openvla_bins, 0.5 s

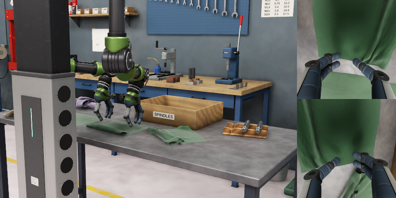R -69 111 1787, 7 96 27, 61 -26 75, 30, tips 0 -24 146, 12 23 146, -12 23 146. L -225 90 1905, 8 96 27, -61 26 -75, 30, tips 0 24 145, 12 -23 146, -12 -23 146. Base. Camera 458, 0 -99 -17

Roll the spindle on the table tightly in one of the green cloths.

152 132 161 120 126 132 61 128 128 128 128 128 128 128 128 128 152 132 161 121 125 133 60 128 128 128 128 128 128 128 128 128 128 128 128
